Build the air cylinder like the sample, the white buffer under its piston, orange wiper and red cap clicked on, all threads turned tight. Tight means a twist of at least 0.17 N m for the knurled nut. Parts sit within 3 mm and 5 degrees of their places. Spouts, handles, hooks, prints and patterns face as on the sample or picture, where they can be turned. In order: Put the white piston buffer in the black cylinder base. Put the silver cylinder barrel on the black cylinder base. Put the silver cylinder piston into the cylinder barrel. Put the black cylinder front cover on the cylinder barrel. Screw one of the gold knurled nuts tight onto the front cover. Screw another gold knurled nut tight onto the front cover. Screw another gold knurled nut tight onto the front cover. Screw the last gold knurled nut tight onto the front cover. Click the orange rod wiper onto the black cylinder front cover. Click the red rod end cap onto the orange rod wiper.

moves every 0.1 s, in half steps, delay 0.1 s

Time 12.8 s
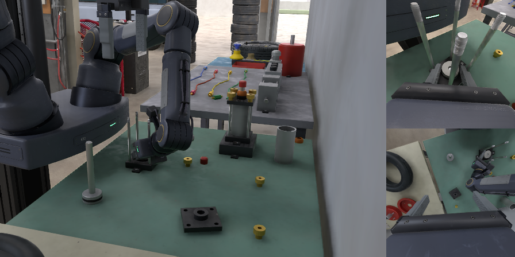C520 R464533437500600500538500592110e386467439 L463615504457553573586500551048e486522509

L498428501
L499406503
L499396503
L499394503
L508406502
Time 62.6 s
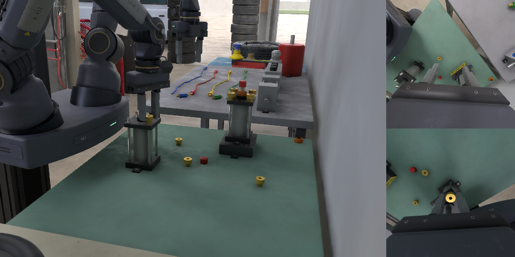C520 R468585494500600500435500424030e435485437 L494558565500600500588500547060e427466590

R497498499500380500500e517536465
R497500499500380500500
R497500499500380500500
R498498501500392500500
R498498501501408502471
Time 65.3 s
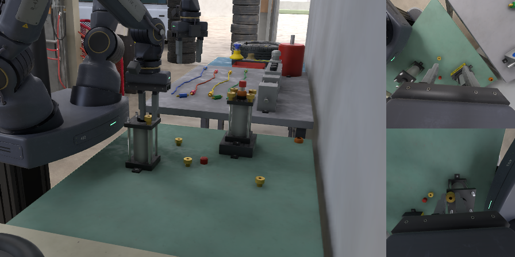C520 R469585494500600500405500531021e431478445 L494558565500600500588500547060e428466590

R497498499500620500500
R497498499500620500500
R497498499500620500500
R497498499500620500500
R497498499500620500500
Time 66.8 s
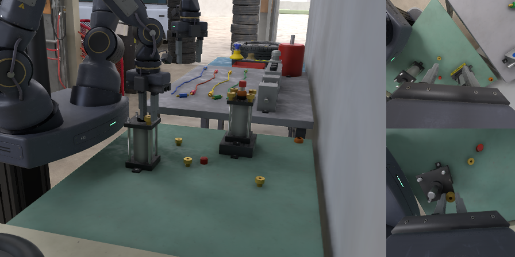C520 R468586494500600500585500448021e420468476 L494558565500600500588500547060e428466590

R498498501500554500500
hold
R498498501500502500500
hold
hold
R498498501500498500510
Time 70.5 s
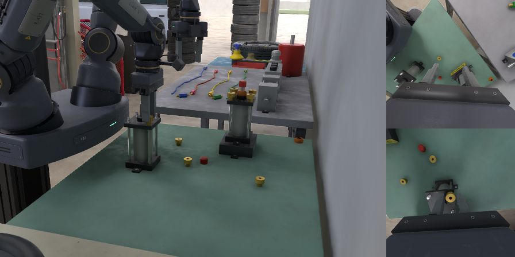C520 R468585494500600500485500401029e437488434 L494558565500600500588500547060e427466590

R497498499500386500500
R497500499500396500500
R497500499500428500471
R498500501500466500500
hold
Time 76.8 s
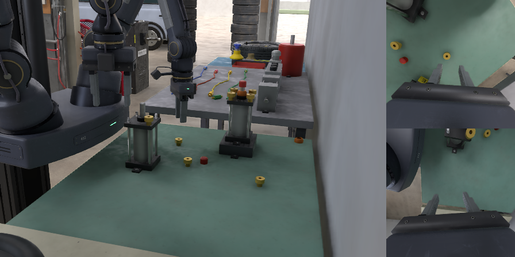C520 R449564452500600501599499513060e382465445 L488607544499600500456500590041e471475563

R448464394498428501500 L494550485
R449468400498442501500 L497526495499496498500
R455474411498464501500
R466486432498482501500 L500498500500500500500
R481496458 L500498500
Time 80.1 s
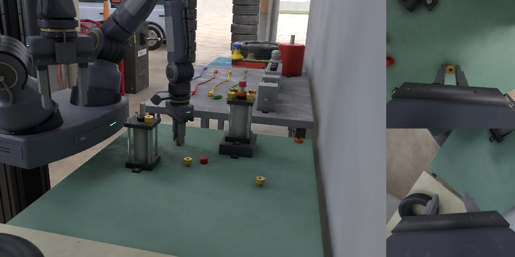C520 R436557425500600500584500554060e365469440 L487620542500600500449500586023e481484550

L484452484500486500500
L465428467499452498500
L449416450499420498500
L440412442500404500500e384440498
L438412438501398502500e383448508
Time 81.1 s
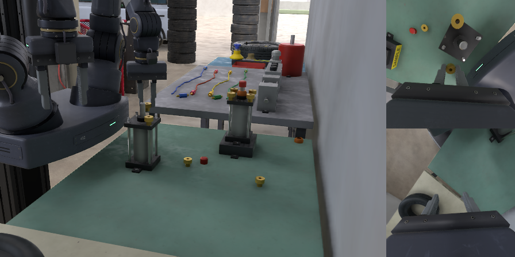C520 R436557425500600500584500554060e365469440 L463582517500600500403500475023e435462555

L470474471500486500500e459498493
L485490485e477500492
Le494500497
hold
hold
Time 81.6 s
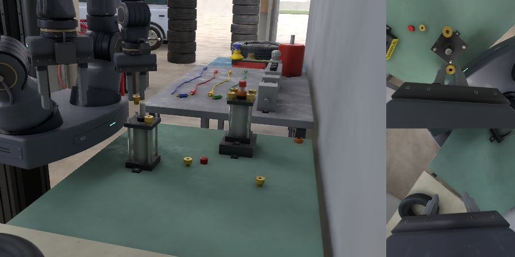C520 R436557425500600500584500554060e365469440 L458577512500600500407500464023e425462555

hold
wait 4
L500512504e494502481
L498524505e489504465
L499524503e491504464
L498520501e495504471
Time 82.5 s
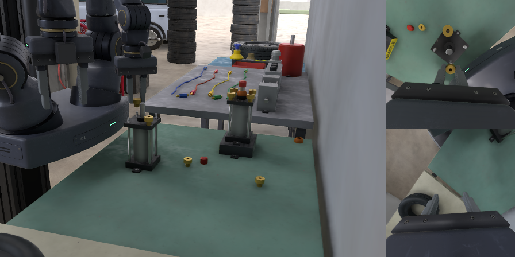C520 R436557425500600500584500554060e365469440 L458580512500600501407500464023e424462549

L499518503e495504475
L499516503e496504477
L501516502e502504478
L499514503e504504482
L499508503
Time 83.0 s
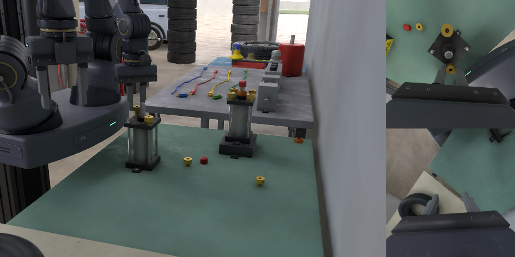C520 R436557425500600500584500554060e365469440 L458585512500600500407500464023e424463543

hold
hold
L501502502500544500500
L501502502500590500500
L501502502500610500500
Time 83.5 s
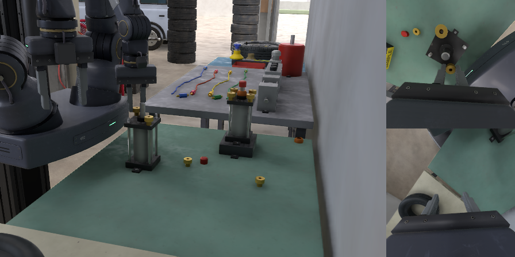C520 R436557425500600500584500554060e365469440 L458585512500600500401500485023e425463544

L501502502500618500500
L501502502500620500500
L501502502500620500500
L501502502500620500500
L501502502500620500500
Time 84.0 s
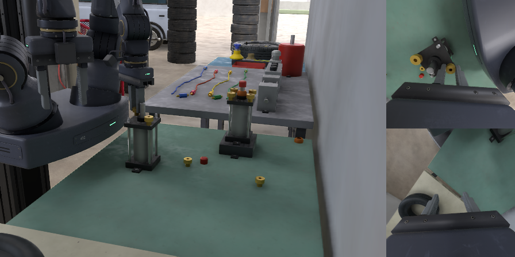C520 R436557425500600500584500554060e365469440 L458585512500600500452500588023e438463552

L501502502500620500500
L501502502500620500500
L501502502500622500500
L501502502500622500500
L501502502500624500500
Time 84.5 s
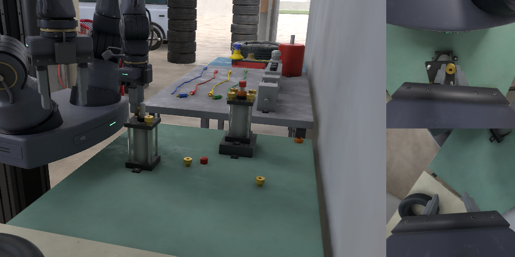C520 R436557425500600500584500554060e365469440 L458585512500600500548500588023e444464556

L501502502500620500500
L501502502500620500500
L501502502500622500500
L501502502500622500500
L499502503500622500500
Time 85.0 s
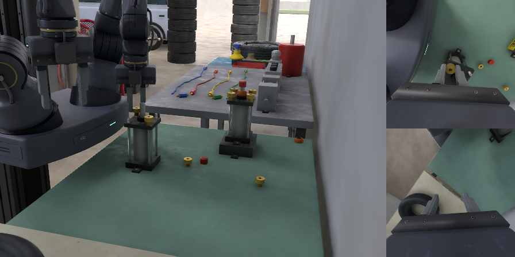C520 R436557425500600500584500554060e365469440 L458585512500600500600500494023e451465560

L499502503500620500500
L499502503500620500500
L499502503500622500500
L499502503500622500500
L499502503500622500500e517508506
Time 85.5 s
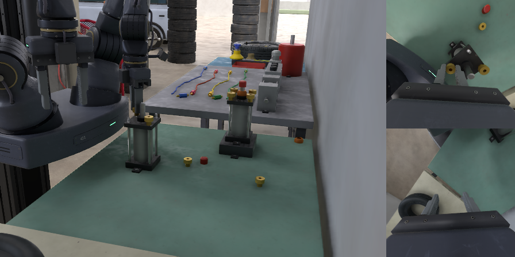C520 R436557425500600500584500554060e365469440 L458585512500600500528500404023e459468564

L499502503500622500500
L499502503499620498500
L499502503500620500500
L499502503500620500500
L499502503500620500500
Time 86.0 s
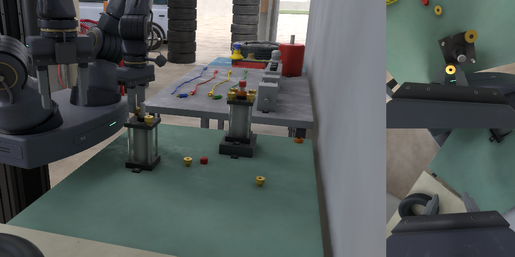C520 R436557425500600500584500554060e365469440 L458585512500600500433500425023e463470566

L499502503500616500500
L499502503500602500500
L499502503500564500500
hold
L499502503500506500500
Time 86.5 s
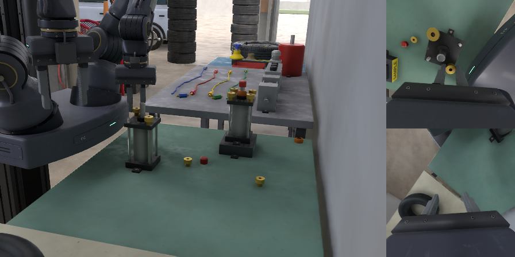C520 R436557425500600500584500554060e365469440 L458585512500600500400500498023e469474568

hold
hold
L499502503500500500510
L499502503500500500507
hold
hold
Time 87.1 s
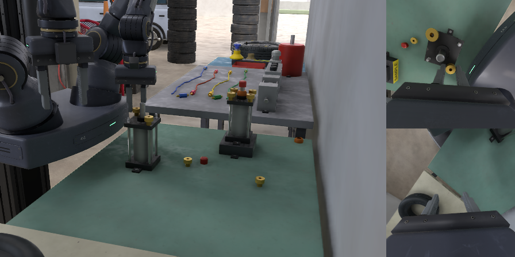C520 R436557425500600500584500554060e365469440 L458586512500600500400500499033e469474569

L498498501500492500500
L498498501500458500500
L500498500500420500500
L500498500499398498500
L498500501499384498500
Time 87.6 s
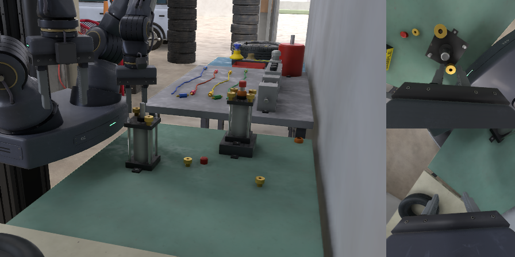C520 R436557425500600500584500554060e365469440 L458586512500600500405500469030e467473568

L499500503500380500500
L499498503500382500500
L498498501500382500500
L498498501500380500500
L500498500500382500500
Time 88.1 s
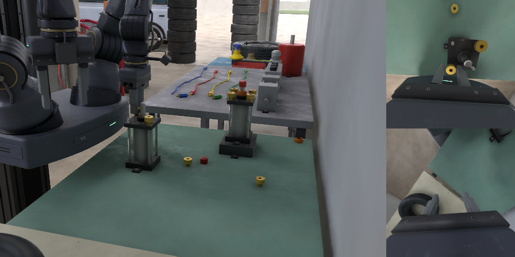C520 R436557425500600500584500554060e365469440 L458586512500600500496500400030e460469564

L498500501500380500500
L498500501500378500500
L499500503500380500500
L499498503500382500500
L499498503500382500500
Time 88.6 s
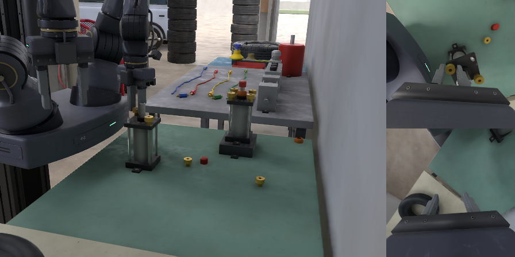C520 R436557425500600500584500554060e365469440 L458586512500600500583500444030e455467562

L498498501500378500500
L498500501500380500500e472492483
L498500501500382500500
L498498501500380500500
L499498503500378500500
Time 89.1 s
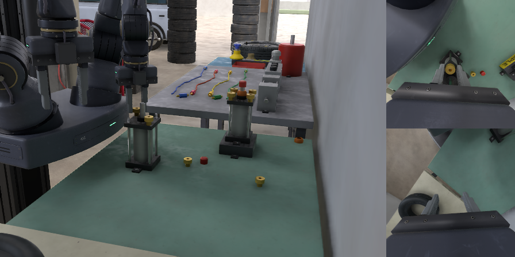C520 R436557425500600500584500554060e365469440 L458586512500600500587500549030e448465558

L499500503500380500500
L499500503500380500500
L498498501500382500500
L498498501500388500500
L498500501500402500470
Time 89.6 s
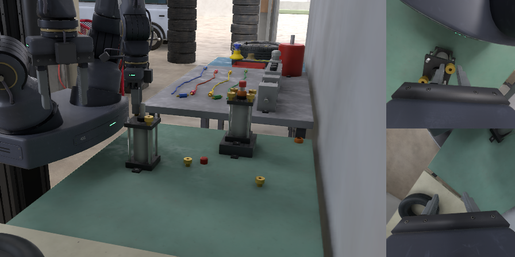C520 R436557425500600500584500554060e365469440 L458585512500600500494500600030e442463555

L499500503499444498500
L499500503499480498500
hold
hold
hold
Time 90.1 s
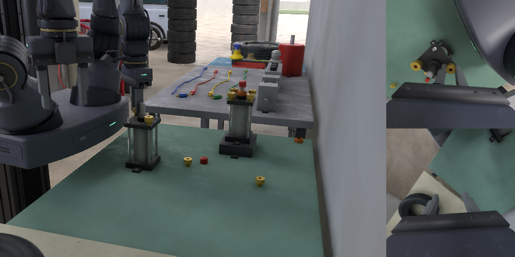C520 R436557425500600500584500554060e365469440 L458586512500600500449500586022e438463553

L499498503500508500500
L499500503500542500500
L499500503500580500500
L499500503500602500500
L499500503500616500500
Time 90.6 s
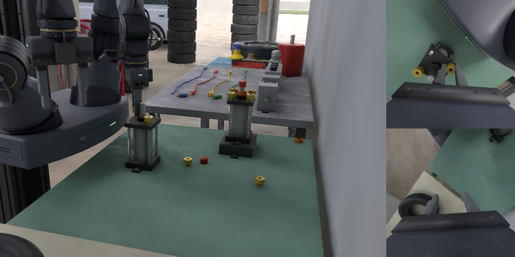C520 R436557425500600500584500554060e365469440 L458586512500600500488500599021e442463555

L499500503500618500500
L499500503500618500500
L499500503502620499500
L499500503502620499500
L499500503500618500500
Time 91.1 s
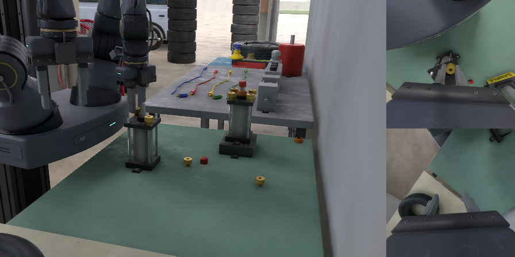C520 R436557425500600500584500554060e365469440 L458586512500600500583500555021e449465559

L499500503500622500500
L499500503500620500500
L500500504500620500500
L500500504500620500500e516506507
L500500504499618498500
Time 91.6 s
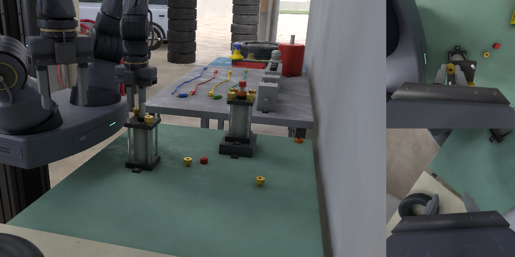C520 R436557425500600500584500554060e365469440 L458586512500600500591500458021e454467562

L500500504499620498500
L501500502499618498500
L501500502499622498500
L501500502499622498500
L501500502499618498500
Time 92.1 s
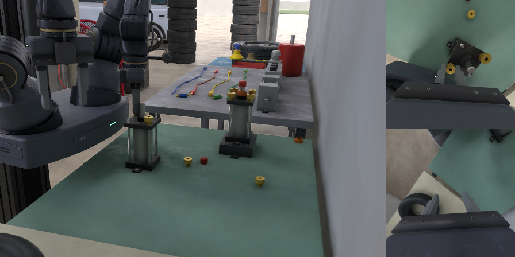C520 R436557425500600500584500554060e365469440 L458586512500600500501500400021e460469564

L501500502499620498500
L501500502499620498500
L501500502499620498500
L501500502500612500500
L500500500500596500500
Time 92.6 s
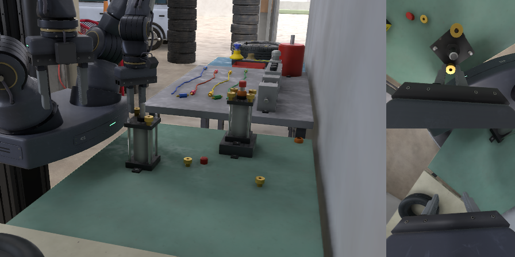C520 R436557425500600500584500554060e365469440 L458586512500600500407500464021e468473568

L500500500498558501500
L500500500498520501500
hold
hold
L500500500500498500510
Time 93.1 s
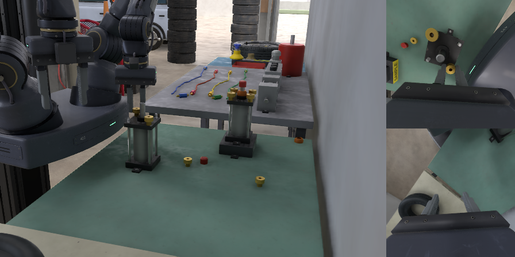C520 R436557425500600500584500554060e365469440 L458586512500600500400500499021e470474569

L500500500500498500508
hold
hold
hold
hold
L497498502500478500500
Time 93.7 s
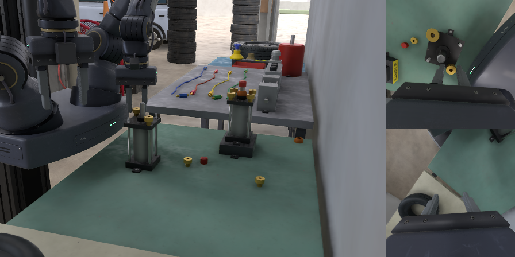C520 R436557425500600500584500554060e365469440 L458586512500600500400500499029e470474568

L497498504500440500500
L499498503500406500500
L498500501500388500500
L498500501499382498500
L498498501500382500500
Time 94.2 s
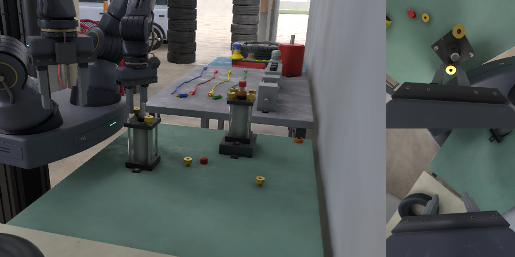C520 R436557425500600500584500554060e365469440 L458586512500600500427500432029e466472567

L498498501500382500500
L499498503500382500500
L499498503500380500500
L498500501500380500500
L498500501500380500500
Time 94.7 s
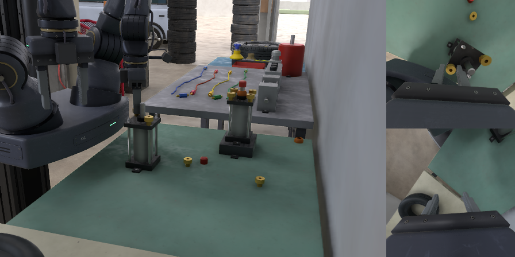C520 R436557425500600500584500554060e365469440 L458586512500600500530500404029e459469564

L499498503500382500500
L499498503500382500500e473488485
L498500501500382500500
L498500501500380500500
L499500503500378500500
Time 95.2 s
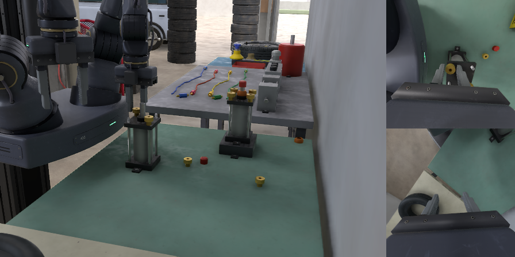C520 R436557425500600500584500554060e365469440 L458586512500600500600500496029e452465560

L499498503500380500500
L498498501500380500500
L498498501500380500500
L498498501500380500500
L498500501500382500500
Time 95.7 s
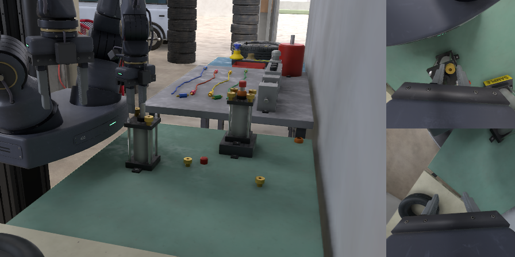C520 R436557425500600500584500554060e365469440 L458585512500600500556500583029e446464557

L498500501500380500500
L499498503498386501500
L499498503498394501500
L499500503500420500471
L500500500500462500500
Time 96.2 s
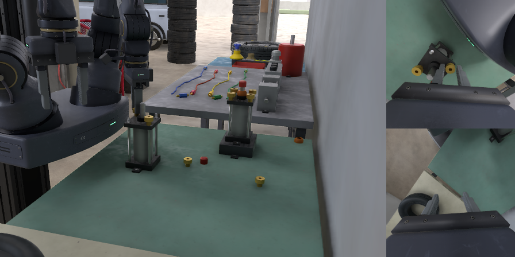C520 R436557425500600500584500554060e365469440 L458585512499600500457500590029e440463554

hold
hold
hold
hold
L499498503499522498500
L499498503499562498500
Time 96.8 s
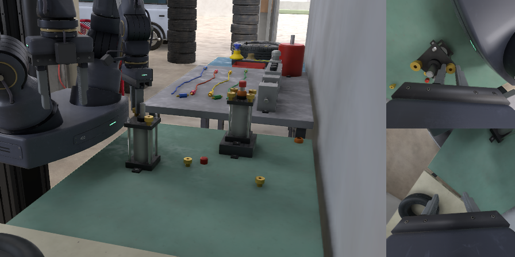C520 R436557425500600500584500554060e365469440 L458586512499600500449500586023e439463552

L499498503500594500500
L499498503500610500500
L499500503500616500500
L499500503500620500500
L499500503500618500500
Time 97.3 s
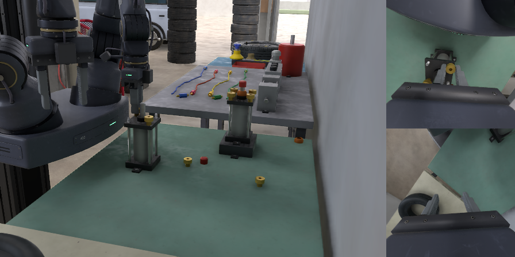C520 R436557425500600500584500554060e365469440 L458586512500600500531500595023e445464556

L499500503500620500500
L499500503500620500500
L499500503500622500500
L499500503500622500500
L500500504500620500500e516506512
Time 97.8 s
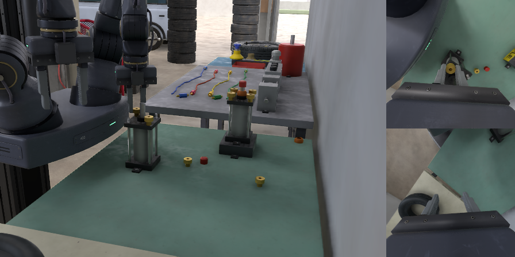C520 R436557425500600500584500554060e365469440 L458586512500600500599500514023e452465560

L500500504500618500500
L500500504500618500500
L500500504500618500500
L500500504500622500500
L501500502500620500500
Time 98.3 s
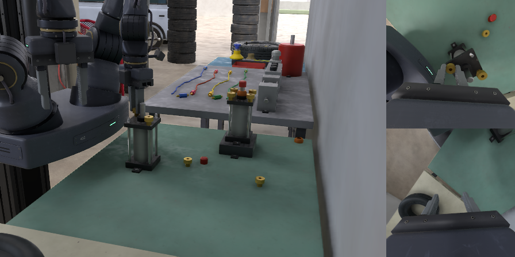C520 R436557425500600500584500554060e365469440 L458586512500600500555500416023e457468563

L501500502499618498500
L501500502499618498500
L501500502500620500500
L501500502500622500500
L501500502500620500500
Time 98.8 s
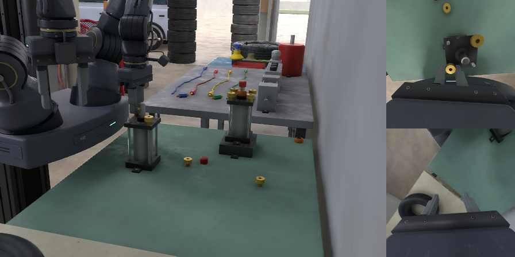C520 R436557425500600500584500554060e365469440 L458586512500600500439500420023e465471566

L501500502500616500500
L501500502500606500500e518510508
L500500500500580500500
L500500500500538500500
hold
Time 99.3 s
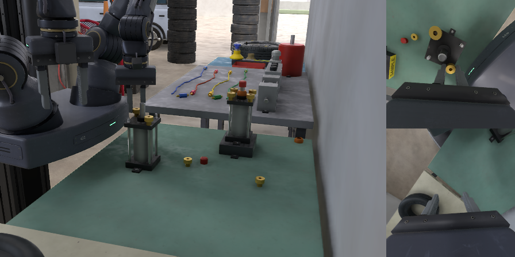C520 R436557425500600500584500554060e365469440 L458586512500600500400500495023e469474568

hold
L500500500498498501510
L500500500498498501507
hold
hold
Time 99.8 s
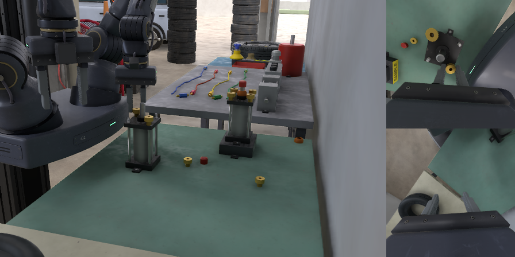C520 R436557425500600500584500554060e365469440 L458586512500600500400500499033e469474568

L497498502500494500500
L497498502500464500500
L499500503500428500500
L499500503500400500500
L498498501500388500500
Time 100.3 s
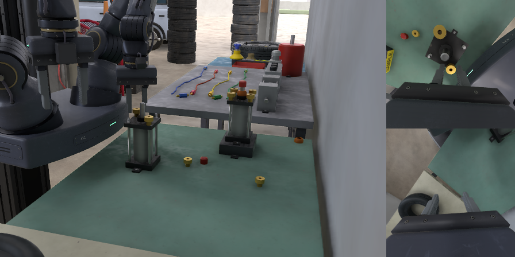C520 R436557425500600500584500554060e365469440 L458586512500600500404500472030e467473568

L498498501500380500500
L498498501500378500500
L498498501500378500500
L498500501500380500500
L498500501500380500500
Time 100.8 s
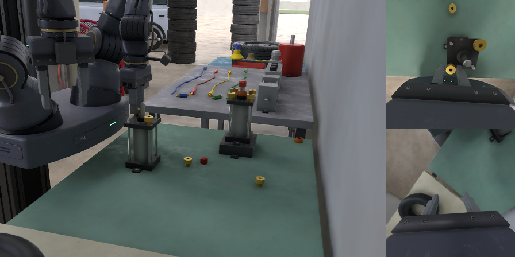C520 R436557425500600500584500554060e365469440 L458586512500600500481500402030e461469565

L499498503500380500500
L499498503500380500500
L499498503500378500500
L498500501500378500500
L498500501500380500500
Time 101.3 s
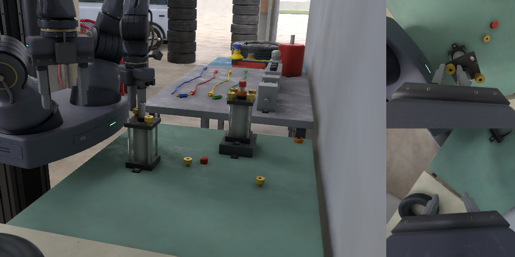C520 R436557425500600500584500554060e365469440 L458586512500600500587500450030e454466561

L498498501500380500500
L498498501500380500500
L498500501500380500500
L499500503500378500500
L499498503498382501500
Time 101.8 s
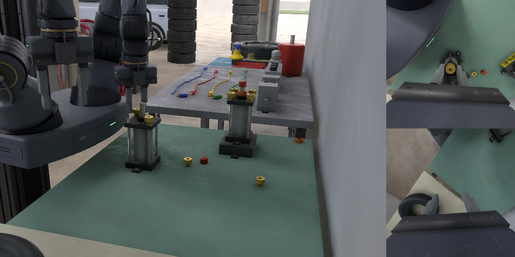C520 R436557425500600500584500554060e365469440 L458586512500600500588500547030e449465558

L499498503498384501500
L498500501500394500500e472494483
L498500501500410500471
L498498501500448500500
hold
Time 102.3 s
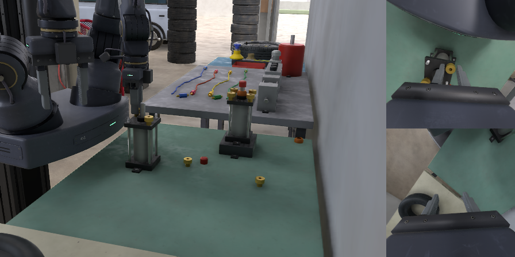C520 R436557425500600500584500554060e365469440 L458586512500600500502500600030e442463555

hold
hold
hold
L499500503500508500500
L499500503500542500500
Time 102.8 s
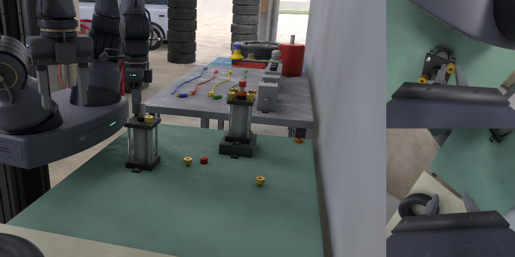C520 R436557425500600500584500554060e365469440 L458585512500600500499500600023e442463555

L499500503500582500500
L499500503500606500500
L499500503500616500500
L499500503500618500500
L499500503500620500500
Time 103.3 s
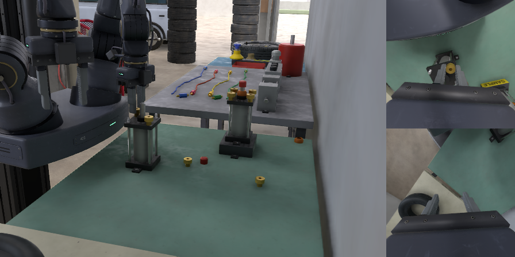C520 R436557425500600500584500554060e365469440 L458586512500600500567500574023e447464558

L499500503500618500500
L499500503500622500500
L499500503500622500500
L499500503500620500500
L499500503500620500500
